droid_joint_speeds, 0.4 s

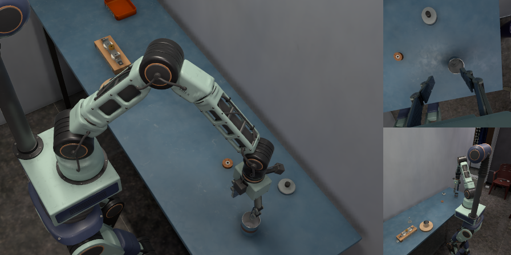R joints 27 37 -21 103 18 44 -57, 392 -334 139, -1 1 -100, 1 -100 -1, 78. Torso joints 387. Base. Camera -155 -788 1492, 34 47 -82, 83 -56 3

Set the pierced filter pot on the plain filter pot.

[0.12, 0.18, 0.03, -0.18, 0.04, 0.01, -0.09, 0.44, 0.001, 0.000, 0.000, 0.000]
